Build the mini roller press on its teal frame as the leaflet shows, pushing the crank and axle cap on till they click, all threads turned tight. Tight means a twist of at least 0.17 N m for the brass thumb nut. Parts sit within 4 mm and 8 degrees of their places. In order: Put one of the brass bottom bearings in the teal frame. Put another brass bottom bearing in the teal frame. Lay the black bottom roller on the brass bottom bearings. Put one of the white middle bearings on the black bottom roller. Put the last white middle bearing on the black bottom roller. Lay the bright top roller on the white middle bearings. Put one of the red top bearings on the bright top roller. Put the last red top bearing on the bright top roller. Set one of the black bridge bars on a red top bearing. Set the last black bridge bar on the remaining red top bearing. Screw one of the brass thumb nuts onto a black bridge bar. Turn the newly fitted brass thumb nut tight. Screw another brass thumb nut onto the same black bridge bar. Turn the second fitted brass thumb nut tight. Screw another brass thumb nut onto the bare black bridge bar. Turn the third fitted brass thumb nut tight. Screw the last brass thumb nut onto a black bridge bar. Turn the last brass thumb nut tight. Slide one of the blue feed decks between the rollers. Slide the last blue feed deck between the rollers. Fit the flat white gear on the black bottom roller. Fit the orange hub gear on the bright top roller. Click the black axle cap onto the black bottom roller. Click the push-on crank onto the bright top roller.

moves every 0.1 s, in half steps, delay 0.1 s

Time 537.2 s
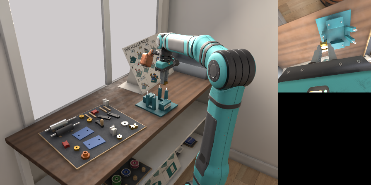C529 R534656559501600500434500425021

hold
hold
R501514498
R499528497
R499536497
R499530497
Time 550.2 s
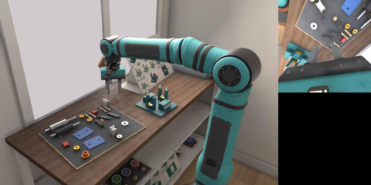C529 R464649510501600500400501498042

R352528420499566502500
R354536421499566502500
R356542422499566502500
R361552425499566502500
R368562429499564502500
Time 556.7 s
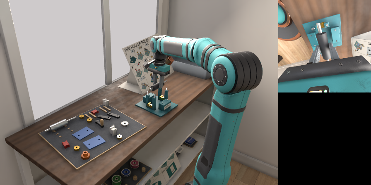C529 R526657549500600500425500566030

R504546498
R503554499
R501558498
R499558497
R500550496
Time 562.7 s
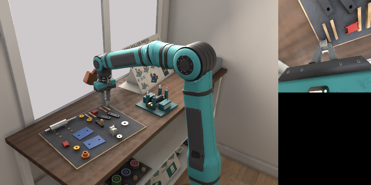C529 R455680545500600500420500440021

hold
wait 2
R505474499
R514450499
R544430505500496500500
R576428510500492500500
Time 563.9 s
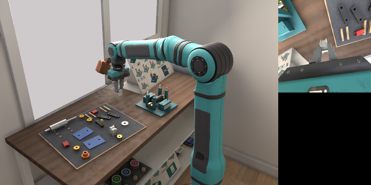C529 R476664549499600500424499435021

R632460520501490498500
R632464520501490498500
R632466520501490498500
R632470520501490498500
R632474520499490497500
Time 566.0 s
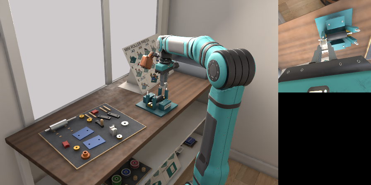C529 R534659559500600500434500425021

R499538497
R501546498
R501548498
R502542497
R502534497
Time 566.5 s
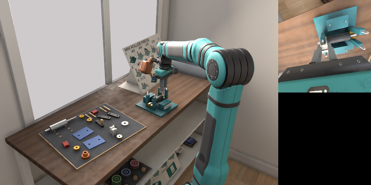C529 R534668559500600500434500425021

R502518497
hold
R499500497
hold
hold
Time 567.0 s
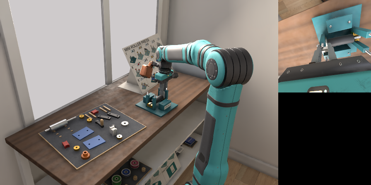C529 R534672559500600500434500425021

R499498497500500500510
R501498498500500500508
R501498498
hold
R501484498
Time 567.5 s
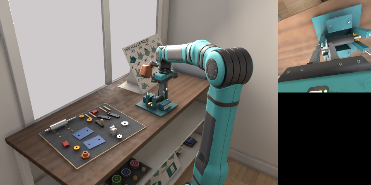C529 R534673559500600500434501425029

R501460498
R500436496
R497422494
R484420476500502500505
R463428453500504500500
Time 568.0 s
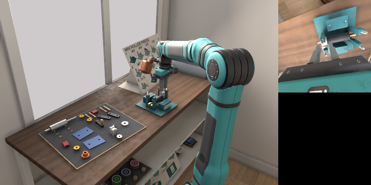C529 R534664559500600501434501425029

R440442425500506500500
R425458407500508500500
R417472396499510502500
R415482392499512502500
R413488391499512502500
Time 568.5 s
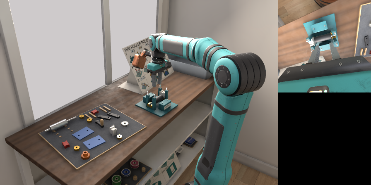C529 R522653544501600501431501428034

R412494390499512502500
R412500390499510502500
R412506390499510502500
R412510393499510502500
R412516393499512502500
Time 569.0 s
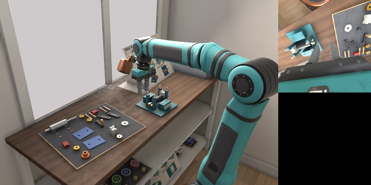C529 R503652521501600501425501434034

R412520393499512502500
R414526394499512502500
R416534395499510502500
R416542397499510502500
R421552405499510502500
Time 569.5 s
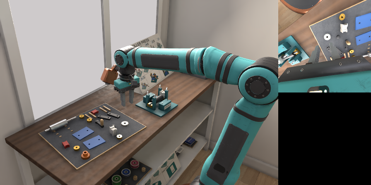C529 R483657496501600501419501441034

R433564417497510501500
R450566438
R469564458499504502500
R484548479
R494528490
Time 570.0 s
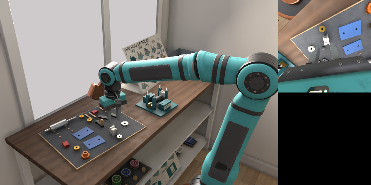C529 R471671482501600501416501445034

hold
hold
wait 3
R502498501
hold
hold
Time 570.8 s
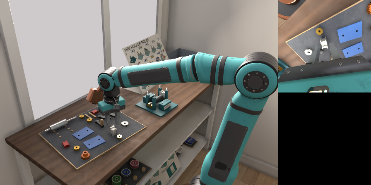C529 R470673481500600500416500445034

hold
R502512501
R503528502500502500500
R503538502
R503536502
R503522499
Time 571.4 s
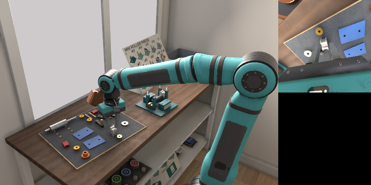C529 R471677482500600500416501446034

hold
R501502498
R501500498500500500467
hold
R503498499
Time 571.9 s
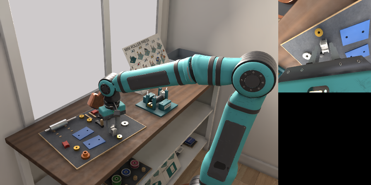C529 R471680482500600500416501446021

hold
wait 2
R503478502
R508456510
R523438528499496502500
R541432549500492500500
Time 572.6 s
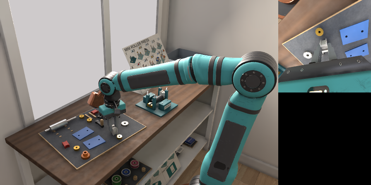C529 R471676483500600500416500446021

R557436568500488500500
R566442581501486498500
R574448588501486498500
R577452590501486498500
R578456592501486498500
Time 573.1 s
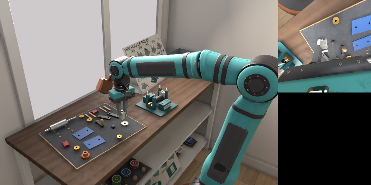C529 R484664498500600500421500439021

R578460592501486498500
R577464594503486499500
R579466595503486499500
R580468596503486499500
R579472595501486498500
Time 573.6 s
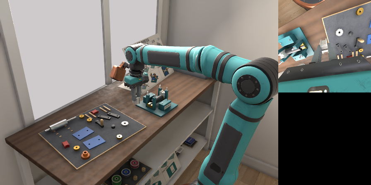C529 R498656516500600500427500432021

R576480589501486498500
R569486580501488498500
R555498565501490498500
R542506548
R523508528
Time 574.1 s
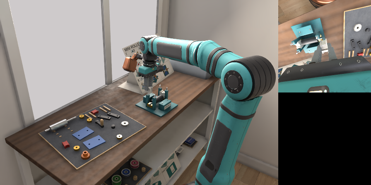C529 R513652535500600500434500425021

R512504512
hold
hold
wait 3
R500498496
hold
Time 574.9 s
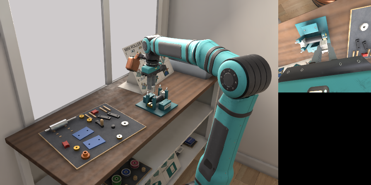C529 R516654538501600500435501424021

hold
hold
R501512498
R501524498
R501530498
R501524498
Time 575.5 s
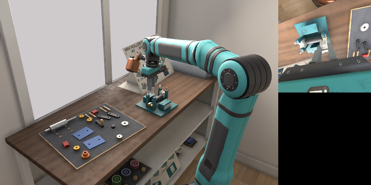C529 R516656538501600500435500424021

R501520498
R502522497
R501530498
R501538498
R499546497
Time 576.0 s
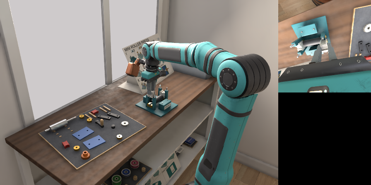C529 R516662538501600500435501424021

R501548498
R501542498
R501534498
hold
hold
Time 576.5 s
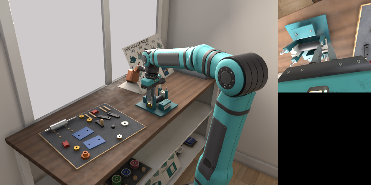C529 R516672538501600500435501424021

R501500498
hold
hold
R501500498500502500510
R501500498500502500508
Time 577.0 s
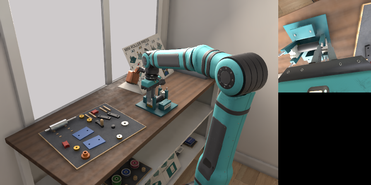C529 R516672538501600500435501424022

hold
hold
R502484497
R501460498
R499434497
R496418495
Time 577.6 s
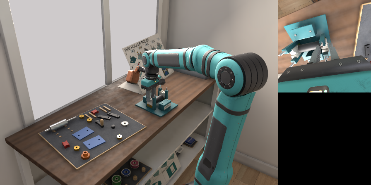C529 R516671538501600500434501425029

R477416489500508500514
R447418476500524500500
R408432462500540500500
R377450449500554500500
R356470441500562500500
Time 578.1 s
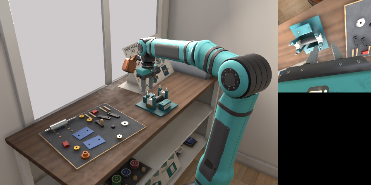C529 R508654535501600500426501433043

R348486436499566502500
R346498435499566502500
R346506435499566502500
R343512435499566502500
R343518435501566503500
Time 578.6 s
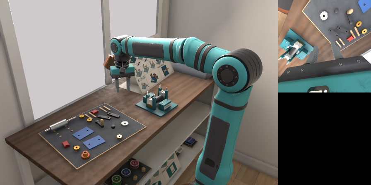C529 R477651522501600500403501474043

R345524436501566503500
R346528435501566503500
R348532436499566502500
R346536437499566502500
R348542439499564502500
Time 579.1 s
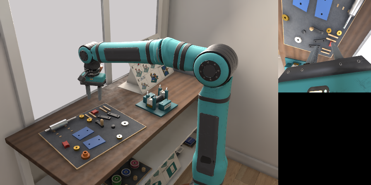C529 R443656509501600501403501523043

R352550441499564502500
R364554443499560502500
R381558451499552502500
R408556462499538502500
R438554475
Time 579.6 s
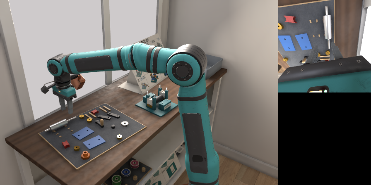C529 R413666496501600500423500563043

R467542485
hold
R497508498
R500500500
hold
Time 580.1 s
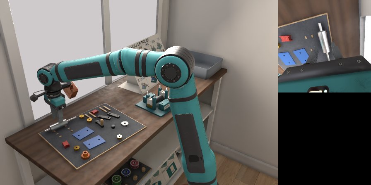C529 R405674493500600500429500570043

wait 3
R502498501
hold
hold
R504510500
R505522499
R505530499
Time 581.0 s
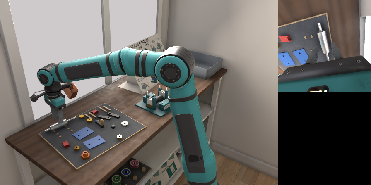C529 R405675493500600500428500570043

R503530499
R500528500
R500528500
R503520499
hold
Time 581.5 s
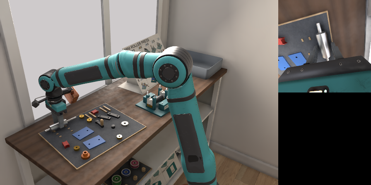C529 R405682493500600500428500570043

hold
R501496498500500500460
R500496500500500500460
R500496500500500500465
hold
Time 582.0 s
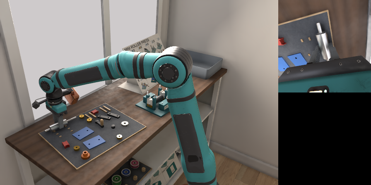C529 R405683493500600500428501570030

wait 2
R505474503
R515452506
R543432518
R574426532
R605432546500498500500
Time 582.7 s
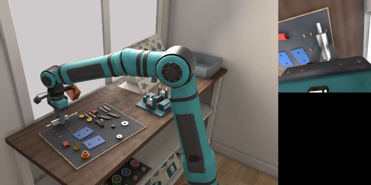C529 R409676495500600500428500570030

R627438556
R637446562
R643452565500498500500
R645456565
R647460566
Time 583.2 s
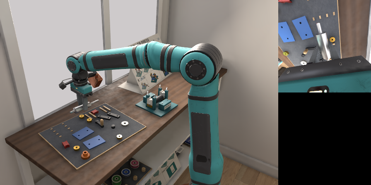C529 R439664509500600499427500569030

R647464566501498498500
R647468566
R649470567501496498500
R649470567
R649474567
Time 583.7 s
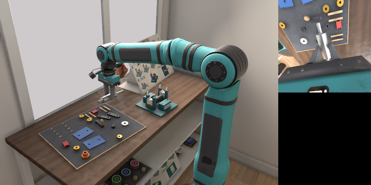C529 R470658523500600499426500567030

R649474567
R650478565501498498500
R650480565
R647484566
R645488565501498498500
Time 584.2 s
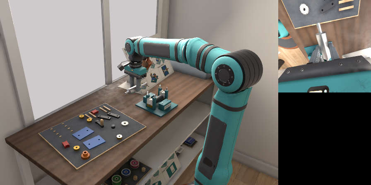C529 R498655536499600499425500567030

R632494559
R617500550501498498500
R589508538
R564514526
R536510514
